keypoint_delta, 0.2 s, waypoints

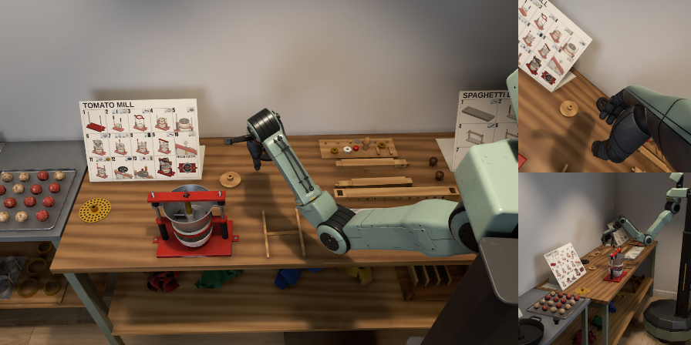R -23 920 964, 2 100 -1, -6 1 100, 46, tips 19 23 149, 30 88 150, 8 89 150, -14 48 80. Base. Camera 1948, -1 72 70, 100 2 0

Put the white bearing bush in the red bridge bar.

R540523529500500505499500496t500500500i500499500m500500500r500500501
